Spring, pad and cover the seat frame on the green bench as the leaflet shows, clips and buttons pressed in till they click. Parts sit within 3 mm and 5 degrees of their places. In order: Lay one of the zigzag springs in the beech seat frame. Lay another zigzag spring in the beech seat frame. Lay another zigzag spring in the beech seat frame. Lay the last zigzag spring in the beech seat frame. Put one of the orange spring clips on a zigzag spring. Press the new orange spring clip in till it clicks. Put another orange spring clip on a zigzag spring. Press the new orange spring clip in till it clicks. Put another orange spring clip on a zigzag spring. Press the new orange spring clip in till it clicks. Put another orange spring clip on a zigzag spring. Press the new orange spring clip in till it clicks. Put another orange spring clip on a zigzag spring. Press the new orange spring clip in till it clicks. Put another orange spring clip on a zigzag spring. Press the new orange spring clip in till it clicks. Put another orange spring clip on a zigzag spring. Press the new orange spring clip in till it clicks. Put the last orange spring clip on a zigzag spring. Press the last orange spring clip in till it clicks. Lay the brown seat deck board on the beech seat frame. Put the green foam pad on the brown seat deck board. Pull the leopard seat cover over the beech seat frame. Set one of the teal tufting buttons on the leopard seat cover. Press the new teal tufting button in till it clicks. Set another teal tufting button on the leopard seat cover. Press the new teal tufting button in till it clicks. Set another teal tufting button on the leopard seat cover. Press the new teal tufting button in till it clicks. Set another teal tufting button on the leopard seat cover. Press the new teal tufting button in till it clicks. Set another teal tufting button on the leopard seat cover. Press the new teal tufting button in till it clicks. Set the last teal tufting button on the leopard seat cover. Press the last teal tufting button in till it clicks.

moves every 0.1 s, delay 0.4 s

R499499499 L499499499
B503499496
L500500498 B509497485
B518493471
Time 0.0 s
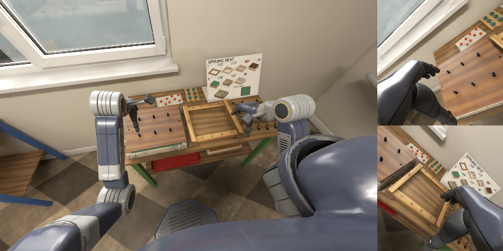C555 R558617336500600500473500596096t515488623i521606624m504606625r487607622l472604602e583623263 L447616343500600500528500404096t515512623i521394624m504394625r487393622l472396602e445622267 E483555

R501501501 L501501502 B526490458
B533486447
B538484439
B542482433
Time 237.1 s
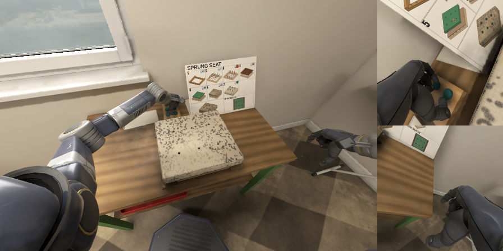C549 R619610313499600500515500599054t515500624i515594625m506544575r490541566l479539559e623581212 L485637398502600504465505407020t517478606i517430607m506456575r490459566l479461560e419589315 E511550

hold
Li500499500
hold
hold
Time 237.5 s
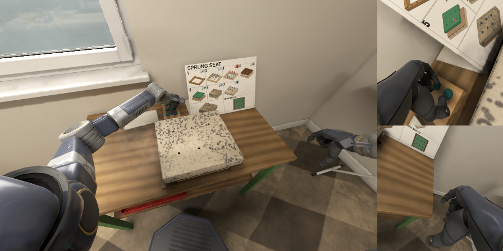C549 R619610313499600500515500599054t515500624i515594625m506544575r490541566l479539559e623581212 L485638398502600504465505407015t517475606i517433607m506456573r490460565l479461559e419589315 E511550

L499506499
L499513500
L499515500
L500514499
L500511499
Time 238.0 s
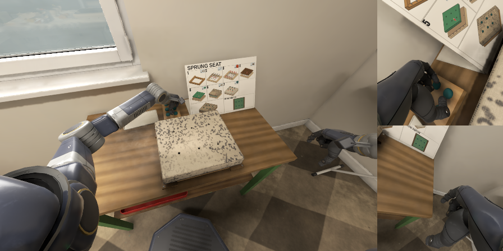C549 R619610313499600500515500599054t515500624i515594625m506544575r490541566l479539559e623581212 L484638398502600505465505407018t517476607i517430608m506456574r490460566l478461560e419589315 E511550

L499508499
hold
hold
hold
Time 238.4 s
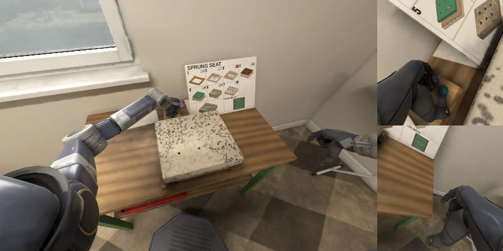C549 R619610313499600500515500599054t515500624i515594625m506544575r490541566l479539559e623581212 L484645398502600504465505407018t517476607i517430608m506456574r490460566l478461560e420592314 E511550

L500500499t501495500i501505500
hold
L500500499i501505500
Li500505500
Lt500502499i500501499
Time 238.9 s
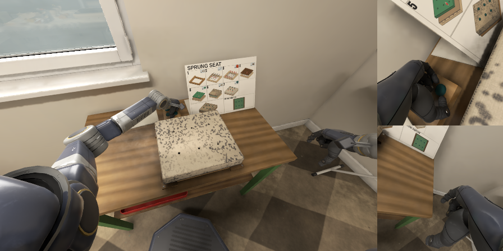C549 R619610313499600500515500599054t515500624i515594625m506544575r490541566l479539559e623581212 L484646398502600504465505407018t517476607i517430608m506456574r490460566l478461560e421593313 E511550

Lt500500498i500503498m500500498r500500498l501500499
Lt500496498i501504498m500500497r500500497l501500497
Li501504498m500500497
L500496499t501494498i501506498m500500497r500500497l501500497
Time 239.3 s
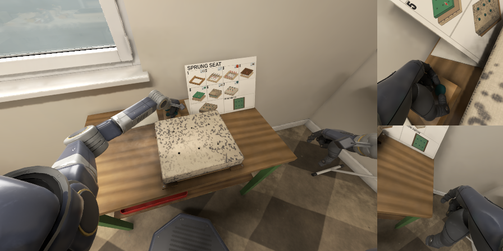C549 R619610313499600500515500599054t515500624i515594625m506544575r490541566l479539559e623581212 L484646398502600505465505407011t517472607i518435608m506456574r490460566l478461560e421593313 E511550

L500493499m500500497r500500497
L499491499t500494498m500500497l500500498
L499490499t499497499i500505499m500500497r500500497l500500498
L499490499t499499499i500504499m500500497l500500498e499492505
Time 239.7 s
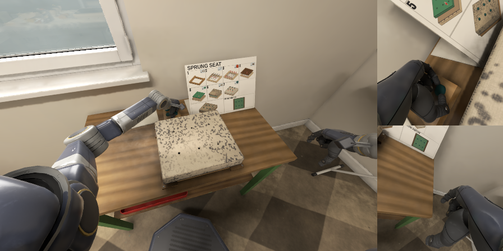C549 R619610313499600500515500599054t515500624i515594625m506544575r490541566l479539559e623581212 L484646398502600504465505407011t517472606i518436607m506456572r490460564l479461557e421593313 E511550

L499490500r499499498l500499499
L499488500
L500486498r499498500
L503483495
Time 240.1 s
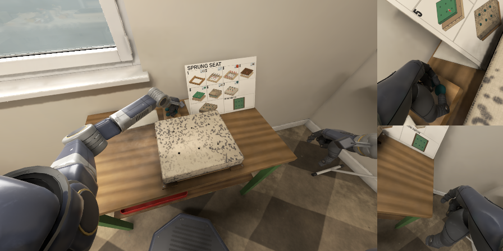C549 R619610313499600500515500599054t515500624i515594625m506544575r490541566l479539559e623581212 L484642398502600504465505407010t518471606i517436608m506456567r491460560l479461554e420592314 E511550

L507480490500500501500
L515478480
L523477471500499500500
L527478466t500498499i501504498m500500501e502494504
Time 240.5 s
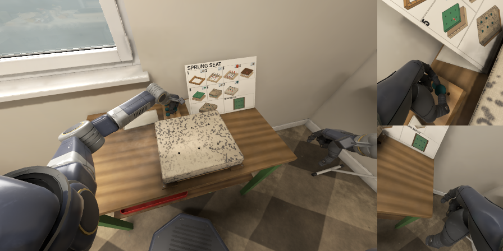C549 R619610313499600500515500599054t515500624i515594625m506544575r490541566l479539559e623581212 L485637398502600504465505407010t518471606i517436608m506456566r490459559l479460554e419589315 E511550

L530480463500499500500i501505498e505494506
L532485461t500497499m500499499r500500499l500499499e509498506
L533490459t500496498i501506497m500499498r500499498l500499498e514500507
L533495459499499500500m500499497e518502508
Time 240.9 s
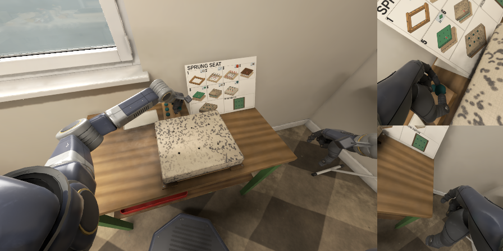C549 R619610313499600500515500599054t515500624i515594625m506544575r490541566l479539559e623581212 L493627388501600505466505406010t518471606i517436608m506456566r490458559l479460554e418587315 E511550

L533499459t500495498i501507497r500499498e522503509
L534500458500499500500l500500499e525503509
L534500458e530503509
L534500459500499500500e533502509
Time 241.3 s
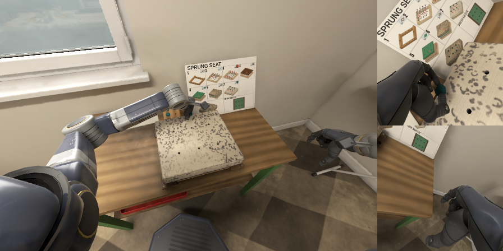C549 R619610313499600500515500599054t515500624i515594625m506544575r490541566l479539559e623581212 L507622370501600505467505406011t518471606i518436608m506455565r490458558l478459552e422586318 E511550

L533500460e536502507
L529502463e535503504
L524505469499499500500e530504502
L516507479t499496498i501506497m500500499e520504500
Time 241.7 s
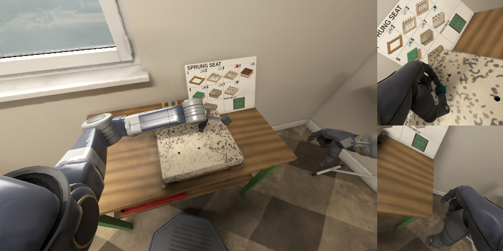C549 R619610313499600500515500599054t515500624i515594625m506544575r490541566l479539559e623581212 L522621352501600505468505405011t518471607i518436608m506455563r490457556l478459551e433587322 E511550

L508508489t499498499i501504498e510503499
L502505495m500500501r500500501l501500501
Lm500501503
Lr500501502l501501502
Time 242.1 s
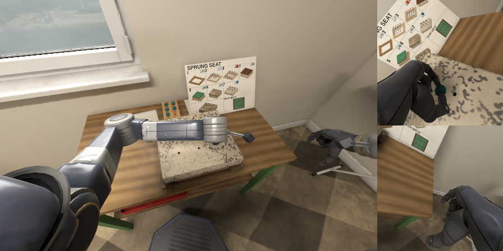C549 R619610313499600500515500599054t515500624i515594625m506544575r490541566l479539559e623581212 L534623337501600505469505405011t518471607i518436608m506455563r490457556l478459551e448589324 E511550

Lm500501502
hold
L500500500
hold
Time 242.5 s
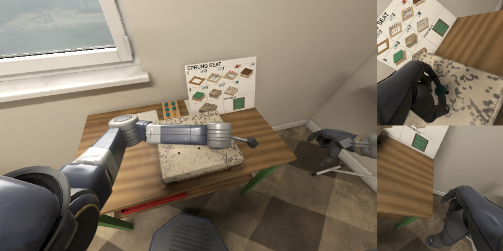C549 R619610313499600500515500599054t515500624i515594625m506544575r490541566l479539559e623581212 L535625335501600504470505405011t517471607i518436608m506456565r490457557l478459552e451590323 E511550

L500503499
L499506499
L499507499
L499507500
L499506500
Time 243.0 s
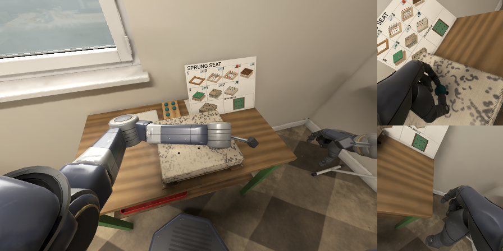C549 R619610313499600500515500599054t515500624i515594625m506544575r490541566l479539559e623581212 L536625335501600504470504405010t517471607i518436608m506456566r490458559l479460553e451590323 E511550

L499506499
L499505499
L499503499
hold
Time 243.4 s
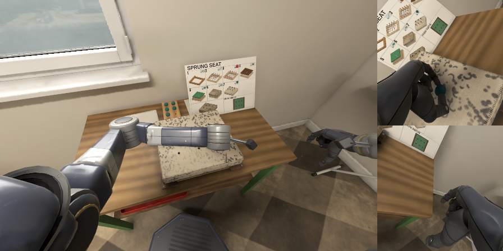C549 R619610313499600500515500599054t515500624i515594625m506544575r490541566l479539559e623581212 L536628335501600504470504405010t517471607i518436608m506456566r490458559l479460553e450591322 E511550

hold
L499501499t500499499i500503499m500500501
Li500501500m500500501
Lt500501500i500499500m500500499
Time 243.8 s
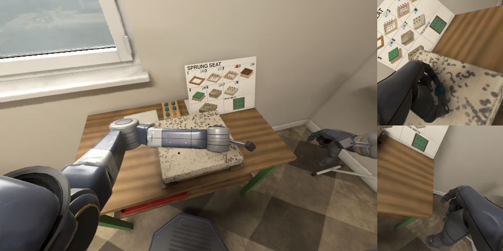C549 R619610313499600500515500599054t515500624i515594625m506544575r490541566l479539559e623581212 L536631335501600504470504405010t517471607i518436608m506456566r490458559l479460553e450592322 E511550

Lt500503500i500498500m500500499
L499499500t500504501i500496500
L499497500t499505500i499495500
L498494500t500503500m500500503r500500502l500500502
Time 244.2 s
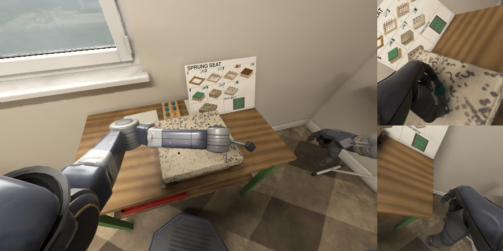C549 R619610313499600500515500599054t515500624i515594625m506544575r490541566l479539559e623581212 L536631335501600504470504405010t517471606i518436608m506456567r490458559l479460553e450593322 E511550

L498492500m500500505r500501505l500501504
L499491502501500499500m500500506
L501491505m500500505r500502503l501501504
L502494509500500500500r500500502l500500502
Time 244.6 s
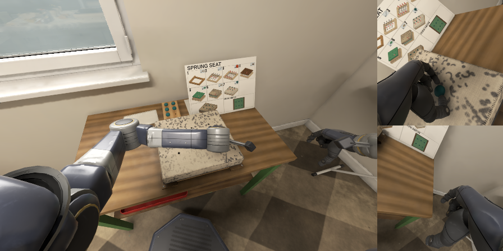C549 R619610313499600500515500599054t515500624i515594625m506544575r490541566l479539559e623581212 L536631335501600504470504405016t517475607i517432608m506456566r490458559l479460553e450592322 E511550

L503497511m500500502r500500502l500500502e502493504
L502500509r500500502
L500503505
L499506501
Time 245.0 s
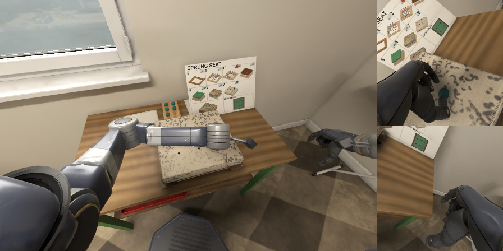C549 R619610313499600500515500599054t515500624i515594625m506544575r490541566l479539559e623581212 L536627337502600505470505405019t517477607i517430608m506457572r490460564l479461558e450591322 E511550

L499508500
L499510499
L498514499t500500501
L498517500
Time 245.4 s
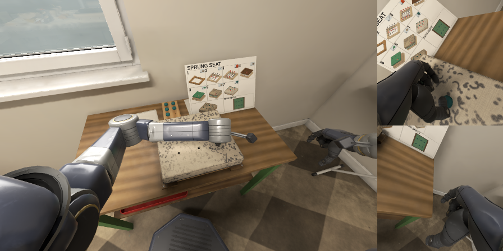C549 R619610313499600500515500599054t515500624i515594625m506544575r490541566l479539559e623581212 L537627340501600505469505405019t517477607i517430608m506457574r490460566l478461559e451589323 E511550

L499518502t501501503
L498518503t502502504
L498517503t503503505
L498509504t503504506
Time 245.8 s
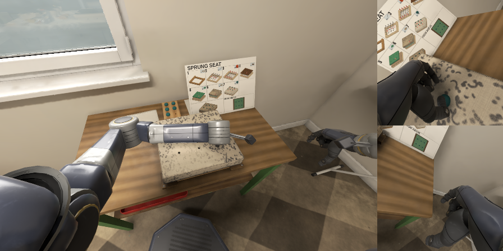C549 R619610313499600500515500599054t515500624i515594625m506544575r490541566l479539559e623581213 L538630341502600505469505405017t516475604i517430608m506457574r490460566l478461559e451591323 E511550

L498501504t504505507
L498494502t503505506e499495502
L498491497t503504505e500493503
L497493490t501502502
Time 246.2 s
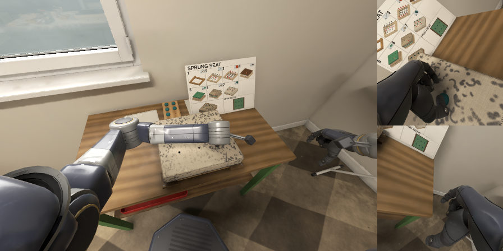C549 R619610314499600500515500599054t515500624i515594625m506544575r490541566l479539559e624581214 L538630341502600504469505405015t515473602i517430608m506457574r490460566l478461559e451592324 E511550

L495496486t499498499
L495501487t498497497
L496505491
L498510496
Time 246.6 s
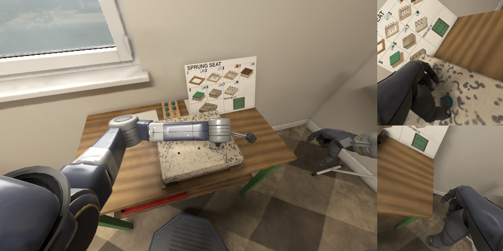C549 R619610313499600500515500599054t515500624i515594625m506544575r490541566l479539559e623581212 L537628340501600504470504405020t519479609i517430608m506457574r490460566l478461559e451589323 E511550

L499513498
L499508499
hold
hold
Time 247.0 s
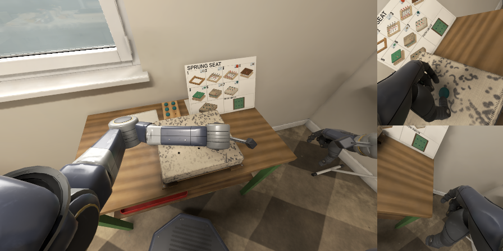C549 R619610313499600500515500599054t515500624i515594625m506544575r490541566l479539559e623581212 L536628336502600505470505405018t517477607i517430608m506457574r490460566l478461559e450591323 E511550

Lt500497500i501505500
Lt500496500
Li500505500
L499500499t500497500i500505500
Li500501500
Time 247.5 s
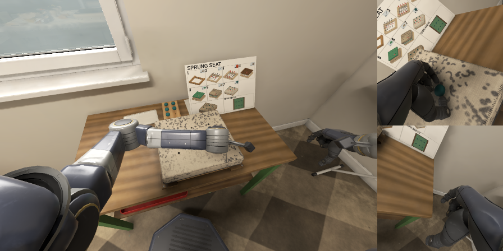C549 R619610313499600500515500599054t515500624i515594625m506544575r490541566l479539559e623581212 L536631335501600505470505405018t517476607i517430608m506457574r490460566l478461559e450593322 E511550

Lt500500499i500501499
Li501503498r500500499
Lt500498498i501506497m500500497r500500497l501500498
Lt500496498i501507497
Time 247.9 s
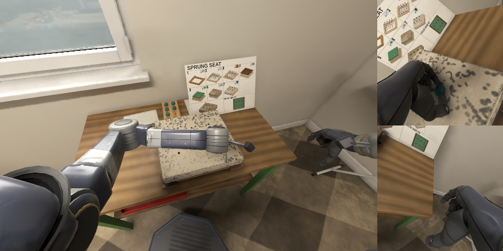C549 R619610313499600500515500599054t515500624i515594625m506544575r490541566l479539559e623581212 L536631335501600505470505405011t517472607i517435608m506457574r490460566l478461559e450593322 E511550

L499498499m500500497r500500497l501499497
L499497499t500495499i501507498m500500497r500500497
L499497499m500500497r500500497l501500498
L499496499m500500497r500500497l500500498
Lt500495497i501507497m500500497l500500498
Lt501493497i502508497m500500497r500499497l500500498
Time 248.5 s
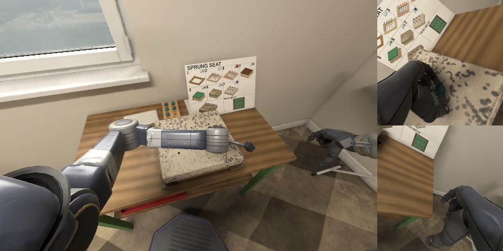C549 R619610313499600500515500599054t515500624i515594625m506544575r490541566l479539559e623581212 L536631335501600505470505405010t517471606i518436608m506456571r490460562l479460557e450593321 E511550

Lm500500497l500499498
hold
L499499499t500495497i500506497
L499500499t500498499i500502499m500500501l500501500
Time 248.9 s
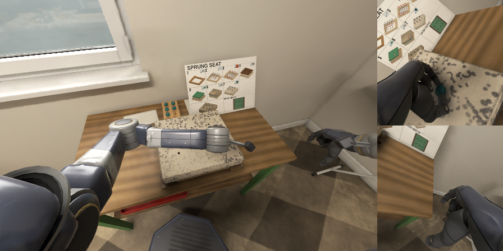C549 R619610313499600500515500599054t515500624i515594625m506544575r490541566l479539559e623581212 L536631335501600505470505405010t517472607i518437608m506456567r490460559l479460554e450592321 E511550

L499502499t500501500i500499500r500500501l500501501
Lt500503500i500498500
L499503499t500504500i500496500
Lt499505500i499495500
L499499500t499503499i499494499m500500504r500500502l500500502
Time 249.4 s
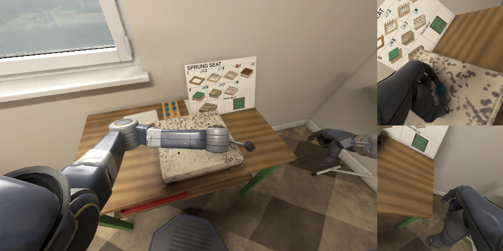C549 R619610313499600500515500599054t515500624i515594625m506544575r490541566l479539559e623581212 L536631335502600505469505405010t517472607i518437609m507456564r490459557l478459553e450593322 E511550

L498494500i499497499m500500506r500501504
L498489500m500500506
L494480504t500499500m500500505r500501503l500500502e496489505
L487474510e489485506
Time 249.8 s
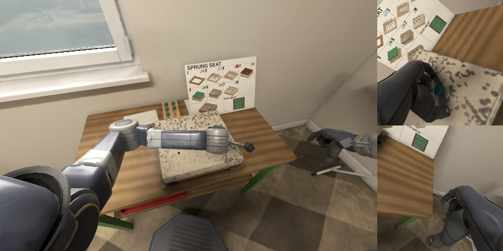C549 R619610313499600500515500599054t515500624i515594625m506544575r490541566l479539559e623581212 L536632335501600505469505405017t517476607i517432609m506456566r490459559l478460554e450593321 E511550

L475480521r500500502e475490502
L466490530500501500500r500499503l501501503e464496497
L461497535e460498493
L460499536500501500500l500500502e461498490
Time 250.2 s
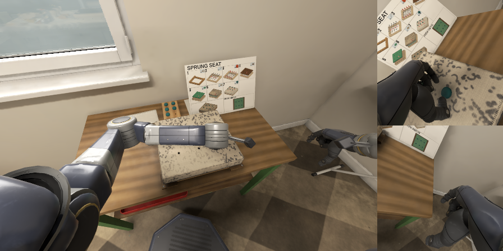C549 R619610313499600500515500599054t515500624i515594625m506544575r490541566l479539559e623581212 L534625337502600505469505405019t516477606i517429608m506457573r491460563l478460556e449591323 E511550

L461499536l500500501e464498488
L461499535500501500500e468498487
L460499536e471498487
L461500536501501500500e475497488
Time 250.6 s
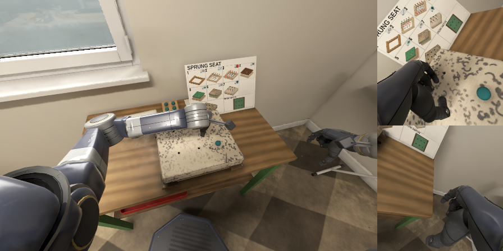C549 R619610313499600500515500599054t515500624i515594625m506544575r490541566l479539559e623581212 L519621351501600505469505405018t516476606i517429608m506457574r491460566l479461559e435587322 E511550

L463502533e480497490
L466503530500501500500
L471507525
L476510521
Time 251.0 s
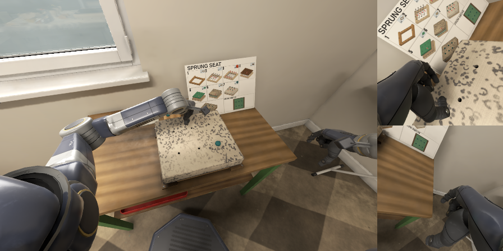C549 R619610313499600500515500599054t515500624i515594625m506544575r490541566l479539559e623581212 L502621368501600505467505406018t516476606i517429608m506457574r491460566l479461560e420587317 E511550

L480513518
L482514516
L482515516501501500500e497502497
L482515516
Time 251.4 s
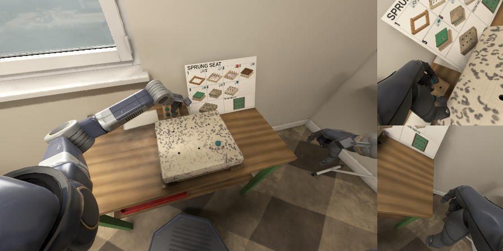C549 R619610313499600500515500599054t515500624i515594625m506544575r490541566l479539559e623581212 L489624381501600504466505406018t516476606i517429608m506457574r491460566l479461560e413586312 E511550

L482514515
L483514515
L485512512
L489508509
